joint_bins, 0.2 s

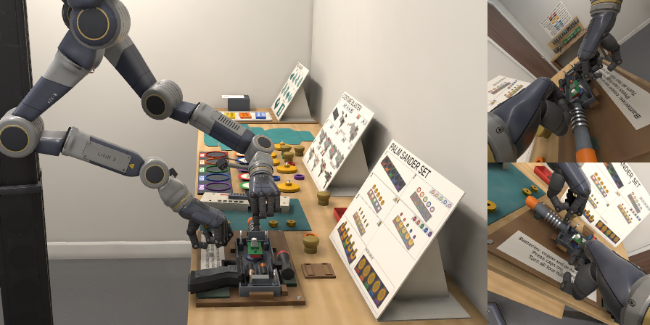R joints 22 -35 -11 102 -15 -26 11, 311 -213 16, 8 -2 -100, 96 -26 8, 7, tips 17 31 107, 18 63 108, 6 43 74, -10 40 66, -22 39 60. L joints -24 45 -16 17 81 -65 -110, 438 -176 45, -10 -37 -92, 24 89 -38, 0, tips 21 -44 80, 17 -51 125, 6 -44 74, -10 -40 66, -22 -39 59. Torso joints 797. Base. Camera -35 -1525 614, 30 92 -27, 95 -30 1

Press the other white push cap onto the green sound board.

130 131 127 120 126 133 129 21 128 128 128 128 128 128 128 128 128 128 128 128 128 128 128 128 128 128 128 128 128 128 0 128 128 128 128 128 128 128 128 128 128 128 128 128 128 128 128 128 128 128
